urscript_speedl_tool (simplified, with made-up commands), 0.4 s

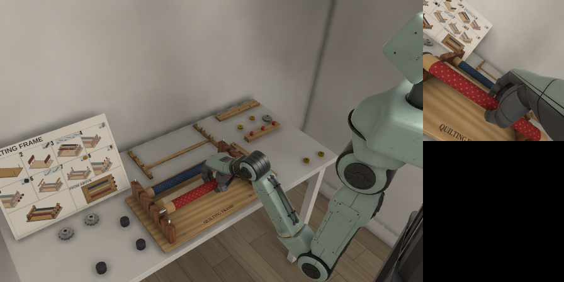R 41 925 902, -11 98 16, -59 -19 79, 28, tips 19 32 148, 31 79 150, 8 79 150, -14 52 67. Base. Camera 1871, 2 63 78, 100 -4 0

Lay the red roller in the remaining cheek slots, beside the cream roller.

speedl(in_tool([0.000, -0.005, 0.014, 0.00, 0.00, 0.00]), a=5)
rq_move(226)
set_thumb([0.000, 0.000, 0.000])
set_index([0.000, 0.000, 0.000])
set_middle([0.000, 0.000, 0.000])
set_ring([0.000, 0.000, 0.000])
set_base([0.000, 0.000, 0.000])
